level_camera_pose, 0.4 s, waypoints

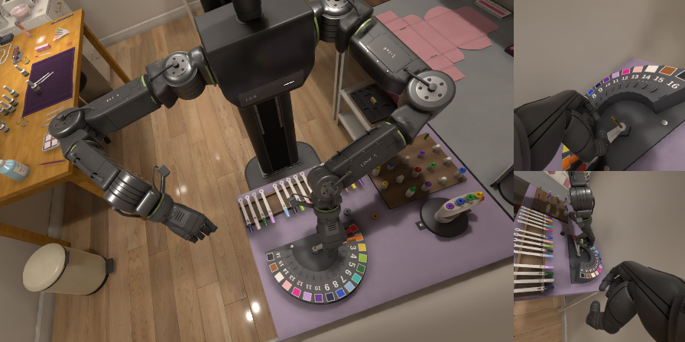R -257 595 190, 0 100 0, 91 0 -41, 10, tips 15 23 91, 15 56 91, 5 37 62, -8 34 55, -18 32 50. L 29 752 171, -14 99 -2, -24 -1 97, 6, tips 14 -26 90, 15 -53 91, 5 -36 62, -8 -34 55, -18 -33 49. Base. Camera 809, -18 86 48, 98 20 0
R436649297500600500591500459010t500500500i500500500m500500500r500500500l500500500 L507688293486599498476499597006t500500500i500500500m500500500r500500500l500500500 B500500500

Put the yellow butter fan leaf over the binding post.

R436649298500600500591500458010m499500500 L515684315486599505524499597006m499500500
